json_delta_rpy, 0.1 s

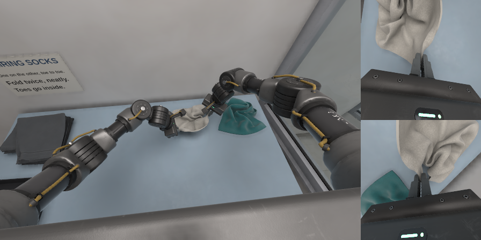R 634 -216 896, 17 12 -98, 62 76 20, 5. L 551 -33 895, 22 -35 -91, -97 -11 -20, 4. Base. Head -6 56. Camera 122 -8 1623, 55 -6 -83, -10 -99 0

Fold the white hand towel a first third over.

{"right": {"position": {"x": -2.6, "y": 1.5, "z": 11.1}, "rotation": {"roll": 1.9, "pitch": 0.1, "yaw": -1.8}}, "left": {"position": {"x": 1.3, "y": 5.4, "z": 10.6}, "rotation": {"roll": -0.1, "pitch": -1.3, "yaw": -0.3}, "grip": 0.03}}
